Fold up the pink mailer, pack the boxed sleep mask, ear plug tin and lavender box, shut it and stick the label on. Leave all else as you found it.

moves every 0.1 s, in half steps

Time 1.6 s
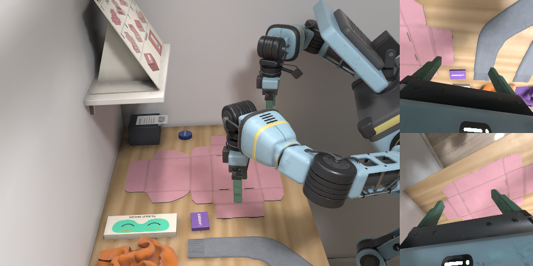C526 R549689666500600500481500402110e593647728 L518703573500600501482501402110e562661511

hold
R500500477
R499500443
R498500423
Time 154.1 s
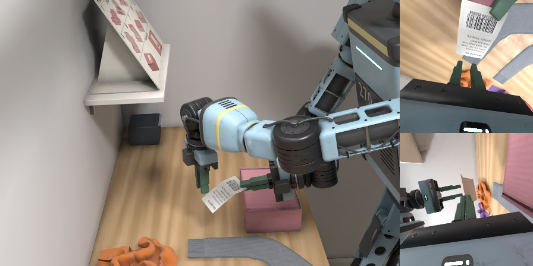C526 R517698569401516500516599507000e577693646 L492697565500600500537500407020e544637508

hold
hold
hold
hold
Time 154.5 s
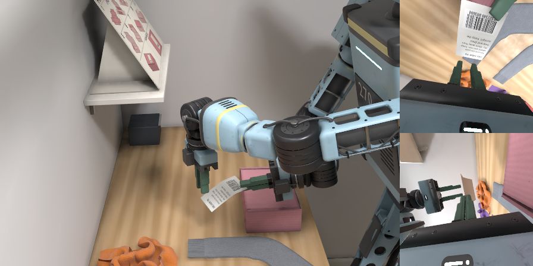C526 R517698569401516500516599507000e577693646 L492697565500600500537500407020e544637508

L502500499
hold
hold
hold
B498501496
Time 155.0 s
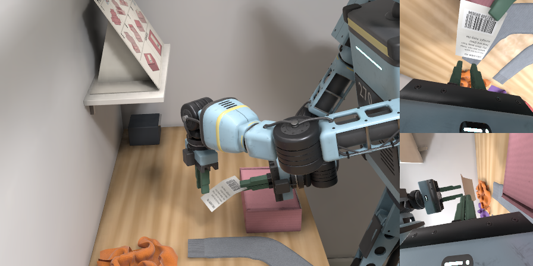C526 R517698570401516500516599507000e577693646 L493697564500600500537500407020e544637508

B491502484
B482505468
B473508452
B467510441
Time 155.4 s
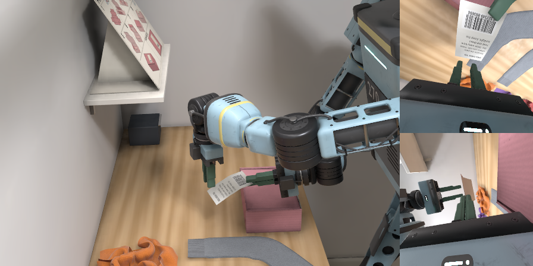C526 R524698578402516509516599505000e591693649 L499697575500600500529500404020e546637514

B464511435
B463511433
B465510436
B470509445
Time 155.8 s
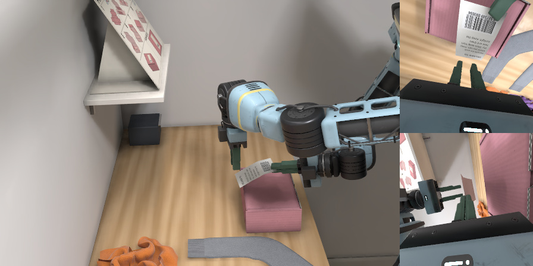C526 R543698594405516528517599502000e622693650 L518697596500600500509500400020e551637527

B477507457
B485505472
B494502489
hold
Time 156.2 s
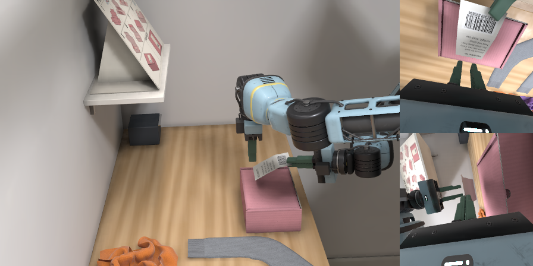C526 R553698599408515537517599501000e637693648 L528696604500600500500500400020e555637532

hold
hold
R502500499
hold
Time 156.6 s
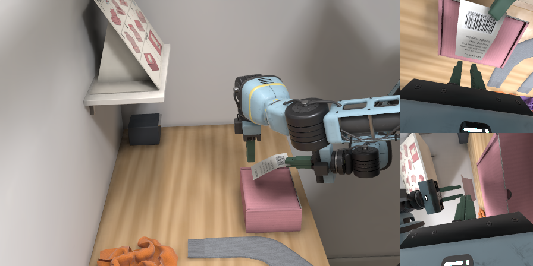C526 R552698599408516537517599500000e636693648 L527697604500600500500500400020e554637532

hold
hold
R500518500
R500536497
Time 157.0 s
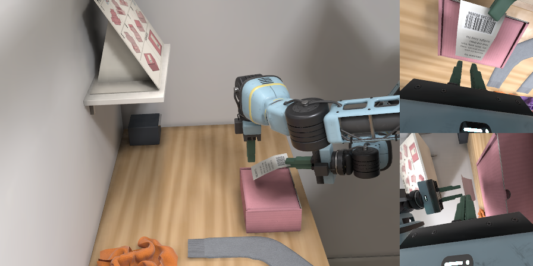C526 R552699599408516537517599500000e636693648 L527697604500600500500500400020e554637532

R500542497
R500542497 L500504500
R499538498499500498500 L500520497
R497532500 L501540494
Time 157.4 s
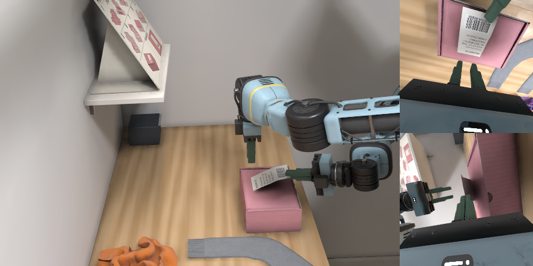C526 R552709599408516537517598500000e638695646 L527698604500600500500500400020e555638532

R497526500 L499550496
R497524500 L499550496500498500500
R498516501 L501550494
L501548494
